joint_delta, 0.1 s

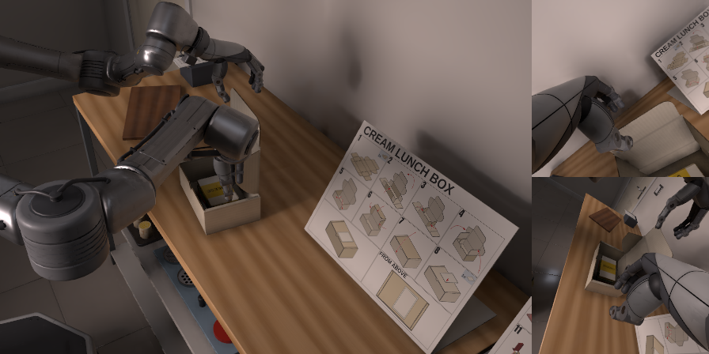R joints 69 67 -65 103 108 -55 -31, 645 -222 199, 1 0 -100, 25 97 1, 33, tips 15 26 134, 25 75 135, 6 76 135, -11 76 131. L joints 65 12 -39 92 12 -101 58, 742 -17 302, 21 2 -98, -98 -7 -21, 57, tips 13 -14 134, 25 -87 135, 6 -87 135, -12 -88 131. Torso joints 730. Base. Camera 418 -1110 920, 26 75 -60, 94 -33 0

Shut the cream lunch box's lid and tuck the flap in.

R524419529330565385330499t500500500i500500500m500500500 L498501499501498503500501t500500500i500500500m500500499r500500500 B500500500
